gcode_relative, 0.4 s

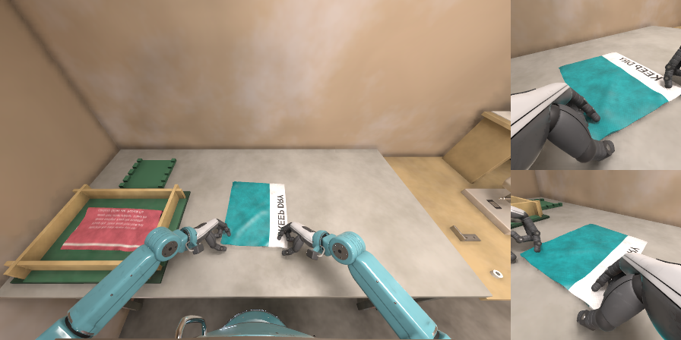R 363 -95 -2, -17 55 -82, 98 21 -7, 23, tips 15 20 125, 16 73 125, 7 44 74. L 376 106 -2, -15 -54 -83, -98 16 8, 23, tips 15 -20 124, 15 -72 125, 7 -43 74. Base. Head 0 46. Camera 133 0 611, 70 0 -72, 0 -100 0

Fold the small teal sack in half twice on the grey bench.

T1 G91 G1 X-38.2 Y-2.9 Z-1.3 A2.6 B0.9 C5.4 S24.1
T2 G91 G1 X-42.3 Y3.0 Z-1.5 A-3.0 B0.9 C-6.2 S23.8
